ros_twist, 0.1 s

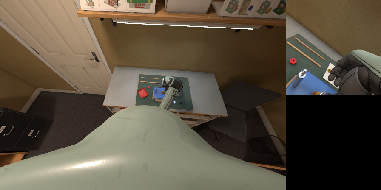R 584 -186 176, 1 0 -100, 100 -5 1, 28, tips 20 32 148, 30 80 149, 8 79 150, -13 48 79. Camera 94 3 915, 47 2 -88, 4 -100 0

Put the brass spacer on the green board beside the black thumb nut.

twist: {linear: {x: -0.012, y: 0.012, z: -0.039}, angular: {x: 0.00, y: 0.00, z: 0.00}}
gripper: {position: 0.029}
thumb: {thumb_x: 0.010, thumb_y: 0.017, thumb_z: 0.007}
index: {index_x: 0.000, index_y: 0.000, index_z: 0.000}
middle: {middle_x: 0.000, middle_y: -0.017, middle_z: -0.011}
ring: {ring_x: 0.000, ring_y: 0.000, ring_z: 0.000}
